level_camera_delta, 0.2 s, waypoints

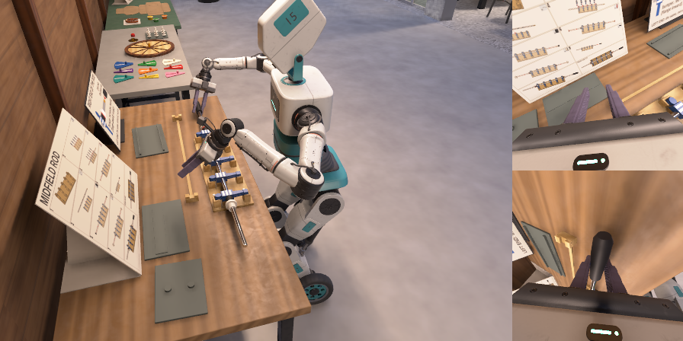R -327 959 1866, -22 79 -58, 88 42 24, 31. L -270 812 1132, -71 70 9, 13 0 99, 41. Base. Camera 994, -1 59 81, 100 2 0

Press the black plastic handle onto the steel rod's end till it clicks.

R501499499500500500527 L500500500 B500500500
